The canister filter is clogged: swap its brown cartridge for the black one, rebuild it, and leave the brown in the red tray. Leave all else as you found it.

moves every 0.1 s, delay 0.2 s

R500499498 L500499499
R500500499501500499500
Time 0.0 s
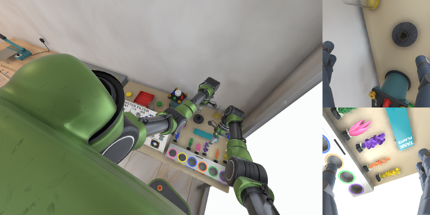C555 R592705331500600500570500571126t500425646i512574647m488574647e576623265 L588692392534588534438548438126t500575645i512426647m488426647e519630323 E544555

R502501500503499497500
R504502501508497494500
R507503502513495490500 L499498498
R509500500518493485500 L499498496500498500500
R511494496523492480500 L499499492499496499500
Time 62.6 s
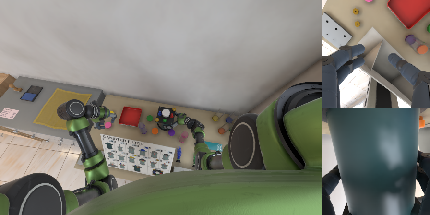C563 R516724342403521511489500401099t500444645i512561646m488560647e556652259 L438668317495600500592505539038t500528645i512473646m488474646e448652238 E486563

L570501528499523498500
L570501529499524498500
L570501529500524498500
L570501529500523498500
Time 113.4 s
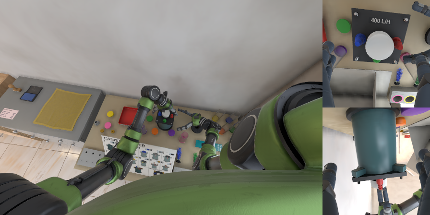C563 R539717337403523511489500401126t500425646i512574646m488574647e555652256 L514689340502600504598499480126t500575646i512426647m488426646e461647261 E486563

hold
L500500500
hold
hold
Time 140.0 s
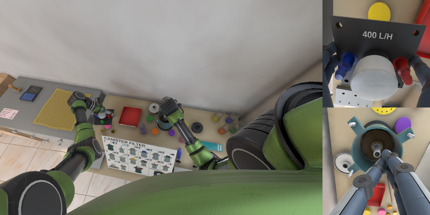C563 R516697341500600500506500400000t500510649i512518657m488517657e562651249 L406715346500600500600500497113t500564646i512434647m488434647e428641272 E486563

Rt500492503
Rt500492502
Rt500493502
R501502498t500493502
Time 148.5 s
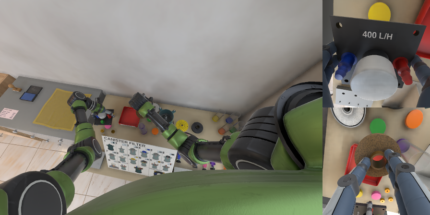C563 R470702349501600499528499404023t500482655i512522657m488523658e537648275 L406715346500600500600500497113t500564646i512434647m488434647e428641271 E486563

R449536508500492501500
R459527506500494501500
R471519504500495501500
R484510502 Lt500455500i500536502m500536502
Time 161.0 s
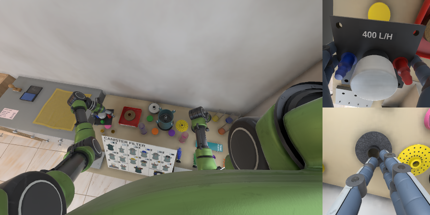C563 R575722328500600500403500477005t500492655i512514656m488513657e556650239 L406715346500600500600500497113t500564646i512434647m488434647e428640272 E486563

R500502500t500493501
R499503500t500493501
R499506500t500492501
R499508500t500492501
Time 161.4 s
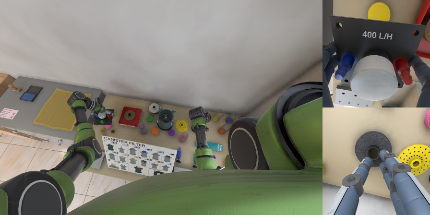C563 R574722328500600500403500477013t500484656i512514656m488513657e556650239 L406715346500600500600500497113t500564646i512434647m488434647e428640272 E486563

R500511500t500493500
R500513499t500494500
R500514499t500493500
R500515499t500492500
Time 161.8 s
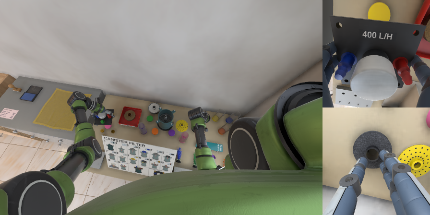C563 R574725329500600500403500477022t500475657i512514656m488513657e556650240 L406715346500600500600500497113t500564646i512434647m488434647e428640272 E486563

R500514499t500492500
R501513499t500492500
R501511499t500492500
R501508499t500492499
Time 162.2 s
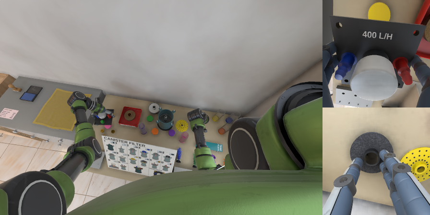C563 R574729329500600500403500477031t500466657i512514656m488513657e556650241 L406715346500600500600500497113t500564646i512434647m488434647e428640272 E486563

Rt500494499
Rt500493499
Rt500492499
Rt500492499
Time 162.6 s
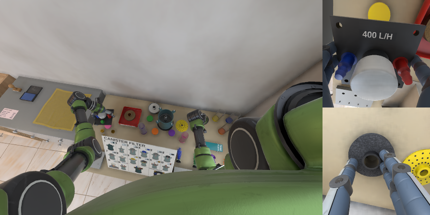C563 R574732329500600500403500477039t500457656i512514656m488513657e556651242 L406715346500600500600500497113t500564646i512434647m488434647e428640272 E486563

Rt500492498
Rt500493499
Rt500498499
Rt500498499
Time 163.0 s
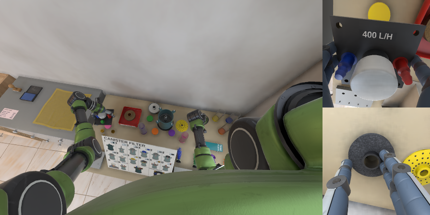C563 R574732329500600500403500477050t500447654i512514656m488513657e556651242 L406715346500600500600500497113t500564646i512434647m488434647e428640272 E486563

Rt500498499
hold
Rt500498499
Rt500508501
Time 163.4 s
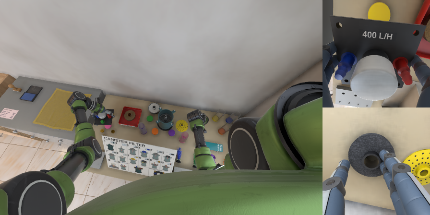C563 R574732329500600500403500477052t500445653i512514656m488513657e556651242 L406715346500600500600500497113t500564646i512434647m488434647e428640272 E486563

hold
Rt500508501
Rt500508501
Rt500508501
Rt500508501
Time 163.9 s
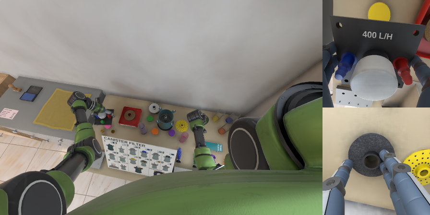C563 R574732329500600500403500477045t500452654i512514656m488513657e556651242 L406715346500600500600500497113t500564646i512434647m488434647e428640272 E486563

Rt500508500
Rt500508500
Rt500508500
Rt500508500
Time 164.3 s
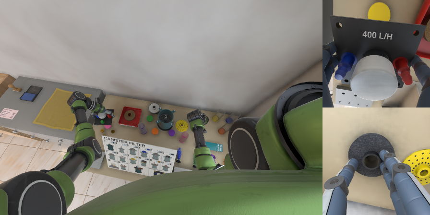C563 R574732329500600500403500477035t500462655i512514656m488513657e556651242 L406715346500600500600500497113t500564646i512434647m488434647e428640272 E486563

Rt500508499
Rt500508499
Rt500508499
Rt500508499
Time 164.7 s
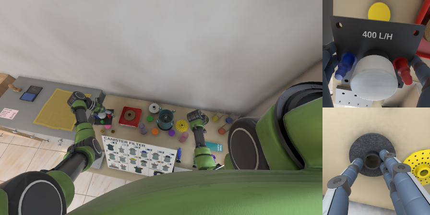C563 R574732329500600500403500477027t500470655i512514656m488513657e556651242 L406715346500600500600500497113t500564646i512434647m488434647e428640272 E486563

Rt500508499
Ri500497499m500497499
Rt500506499m500496499
Rt500505499i500496499m500495499
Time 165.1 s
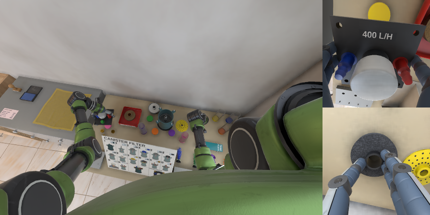C563 R574732329500600500403500477025t500474654i512516657m488515657e556651242 L406715346500600500600500497113t500564646i512434647m488434647e428640272 E486563

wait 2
R499495500
R496488500500498500500
R489473501500494500500
R482459501500489500500
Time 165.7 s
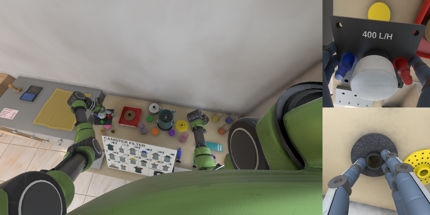C563 R574731329500600500403500477024t500474654i512516656m488515657e556651242 L406715346500600500600500497113t500564646i512434647m488434647e428640272 E486563

R473446502500484500500
R467439502500481500500
R462435504500478500500
R461434504500477500500
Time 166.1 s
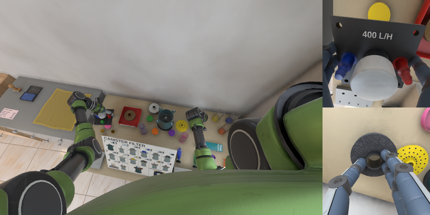C563 R569721329500600500405500468024t500474654i512516656m488515657e558650239 L406715346500600500600500497113t500564646i512434647m488434647e428640272 E486563

R459437504500476501500
R458442504500475501500
R456455504500475501500
R455468504500474500500
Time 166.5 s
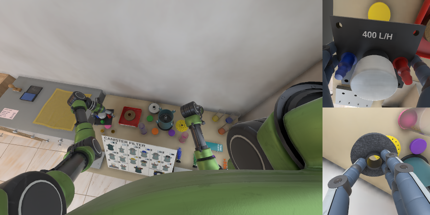C563 R555699332501600500418501443024t500474654i512516656m488515657e562650238 L406715346500600500600500497113t500564646i512434647m488434647e428640272 E486563

R455482504500474500500
R455491505499473501500
R455497505499473501500
R455499505500473501500
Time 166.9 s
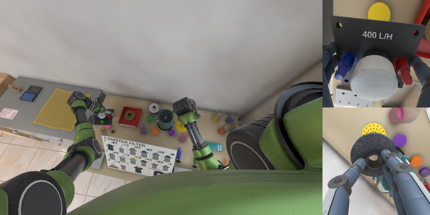C563 R541689333501600501437501422024t500474654i512516656m488515657e564650242 L406715346500600500600500497113t500564646i512434647m488434647e428640272 E486563

R454500505500474501500
R454499505500474501500
R454499504500474501500
R455499505500473501500
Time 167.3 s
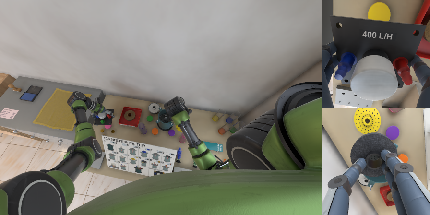C563 R528688335500600500459500409024t500474654i512516656m488515657e563651246 L406715346500600500600500497113t500564646i512434647m488434647e428640272 E486563

R457500504500475500500
R460499504501477500500
R468502503501481501500
R478504502500486501500
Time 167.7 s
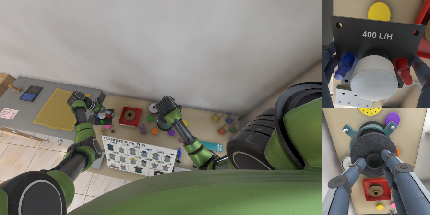C563 R514688337500600500487500401024t500474654i512516656m488515657e561652252 L406715346500600500600500497113t500564646i512434647m488434647e428641272 E486563

R487505500500492501500
hold
hold
hold
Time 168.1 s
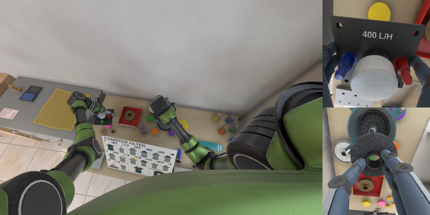C563 R505689339500600500504500400024t500474654i512516656m488515657e559652255 L406715346500600500600500497113t500564646i512434647m488434647e428641272 E486563

hold
R507499500499500501500
R514499501
R525499503498500501500
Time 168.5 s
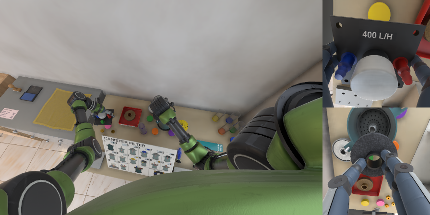C563 R504690339500600500505500400024t500474654i512516656m488515657e559652255 L406715346500600500600500497113t500564646i512434647m488434647e428641272 E486563

R532500504497500501500
R530506503
R522514502498500501500
R512527500
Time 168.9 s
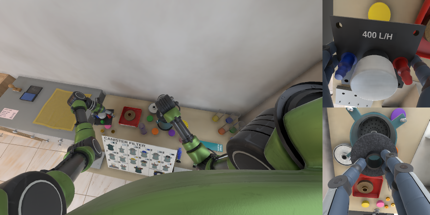C563 R513690340499600497505497400024t500474654i512516656m488515657e560652252 L406715346500600500600500497113t500564646i512434647m488434647e428641272 E486563

R506537500
R502542499
R501540499
R501531499
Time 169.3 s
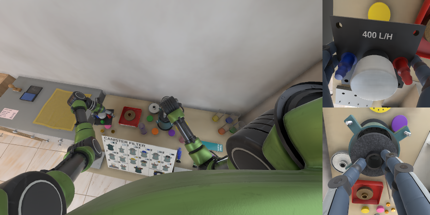C563 R515698340498600496505496400024t500474654i512516656m488515657e561652250 L406715346500600500600500497113t500564646i512434647m488434647e428641272 E486563

R501522499
hold
R501505499
hold
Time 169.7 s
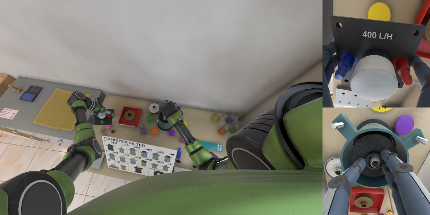C563 R516708340498600496505496400024t500474654i512516656m488515657e561651250 L406715346500600500600500497113t500564646i512434647m488434647e428641272 E486563

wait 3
R500500499
R500500499499499500500
R500501499
R501502499
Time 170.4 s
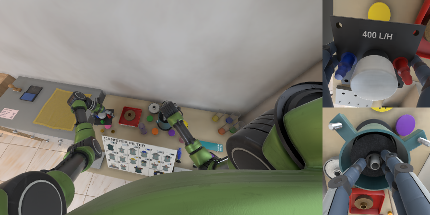C563 R516709340498600496505496400024t500474654i512516656m488515657e561651250 L406715346500600500600500497113t500564646i512434647m488434647e428641272 E486563

R501503499
R501505499
R501506499
R501506499
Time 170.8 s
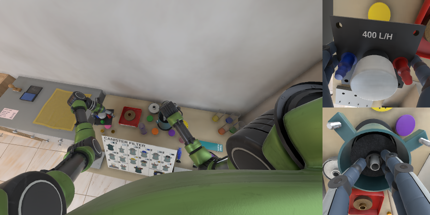C563 R515710340498600495506495400024t500474654i512516656m488515657e561651250 L406715346500600500600500497113t500564646i512434647m488434647e428641272 E486563

R501506499
R501506499
R501506499
R501507499
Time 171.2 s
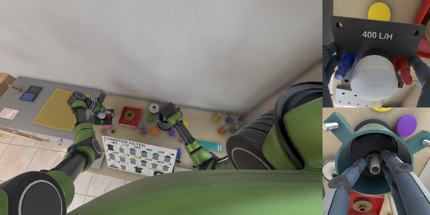C563 R516713340498600495506495400024t500474654i512516656m488515657e561651250 L406715346500600500600500497113t500564646i512434647m488434647e428641272 E486563

R501507499
R501507499
R500506499
R500506499
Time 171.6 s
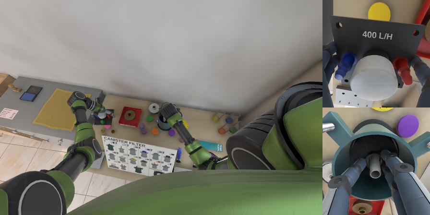C563 R516715340498600495506495400024t500474654i512516656m488515657e561651250 L406715346500600500600500497113t500564646i512434647m488434647e428641272 E486563

R500506499
R501506499
R501504499
R501502499
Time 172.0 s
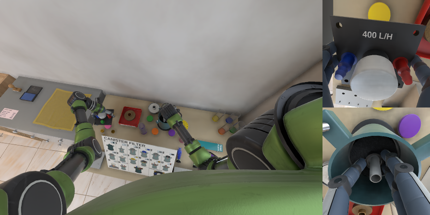C563 R515717340498600495506495400024t500474654i512516656m488515657e561652250 L406715346500600500600500497113t500564646i512434647m488434647e428641272 E486563

hold
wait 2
Rt500503500
hold
hold
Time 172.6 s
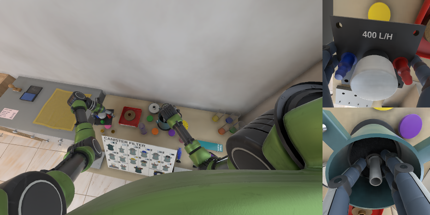C563 R515718340498600495506495400024t500474654i512516656m488515657e561652250 L406715346500600500600500497113t500564646i512434647m488434647e428641272 E486563

Rt500499500i500501500m500501500
hold
Rt500496500
Rt500496500i500499500m500499500
Ri500499500m500499500
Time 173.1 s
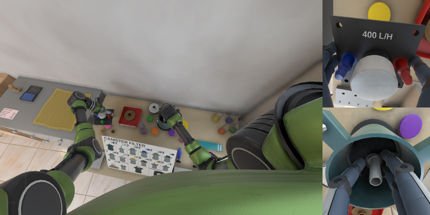C563 R515718340498600495506495400027t500472654i512517656m488516657e561652250 L406715346500600500600500497113t500564646i512434647m488434647e428641272 E486563

Rt500496500
Rt500496500
hold
Rt500496500
hold
Rt500496500
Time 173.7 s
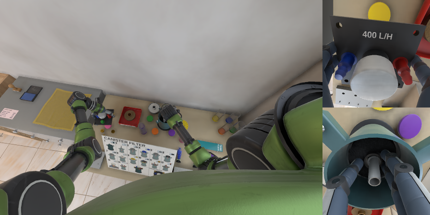C563 R516718340498600495506496400031t500468654i512516656m488515657e561651250 L406715346500600500600500497113t500564646i512434647m488434647e428640272 E486563

hold
Rt500496500
hold
R501496501t500497500
R501490500
R501479500
R500466500t500497500
R500457499t500497500
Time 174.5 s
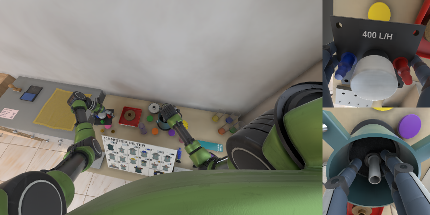C563 R516716340498600496506496400034t500465654i512516656m488515657e561651250 L406715346500600500600500497113t500564646i512434647m488434647e428640272 E486563

R501453499
R501458499t500497500
R501468499t500497500
R501480499
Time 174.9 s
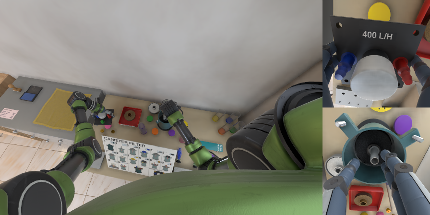C563 R515704340498600496506496400036t500462654i512516656m488515657e561651250 L406715346500600500600500497113t500564646i512434647m488434647e428641272 E486563

Rt500497500
hold
Rt500497500
Rt500497500
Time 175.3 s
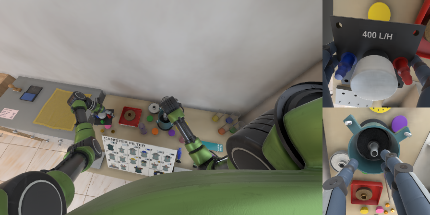C563 R515697340498600495506496400040t500459654i512516656m488515657e561652250 L406715346500600500600500497113t500564646i512434647m488434647e428641272 E486563

hold
Rt500498500i500501500m500501500
Rt500494499i500509501m500509501
Rt500484497i500528500m500529500
Rt500476493i500546494m500542495
Rt500475492i500545491m500548489
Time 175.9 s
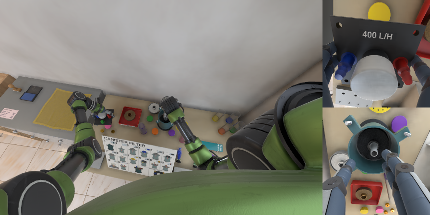C563 R516697340498600495506495400058t500450654i512525657m488525658e561652251 L406715346500600500600500497113t500564646i512434647m488434647e428641272 E486563

Ri500533491
Ri500519493m500522492
hold
hold
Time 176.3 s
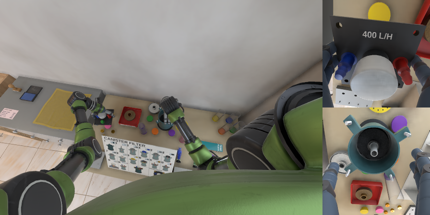C563 R516697340498600495506495400126t500426646i512570649m488570648e561652251 L406715346500600500600500497113t500564646i512434647m488434647e428641272 E486563

R501493499t500504500i500498499m500497500
R500485499t500512500i500489500m500488500
R500469499i500489500m500488500
R500454499t500510499i500489499m500490499
